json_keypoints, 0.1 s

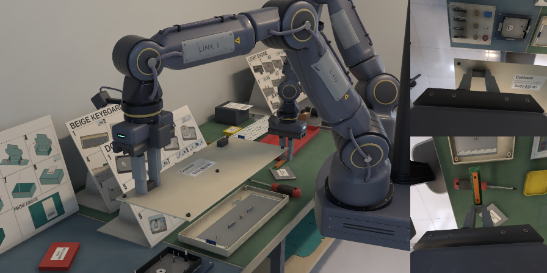R 321 -196 112, 1 0 -100, 98 -18 1, 13. L 377 608 360, -1 -1 -100, -20 -98 1, 27. Base. Camera -45 1360 754, 36 -87 -34, -93 -37 -2
{"right": {"points": [320.1, -195.9, 231.8, 304.8, -192.8, 111.7, 337.0, -198.9, 111.9]}, "left": {"points": [377.9, 608.4, 480.4, 372.2, 584.4, 360.6, 381.5, 630.8, 360.2]}, "base": [0.0, 0.0, 0.000]}

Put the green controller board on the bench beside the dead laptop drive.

{"right": {"points": [297.0, -227.4, 230.1, 287.8, -225.8, 110.0, 307.4, -229.5, 110.1]}, "left": {"points": [378.2, 608.6, 481.0, 374.6, 597.0, 361.2, 378.7, 617.3, 360.9]}}
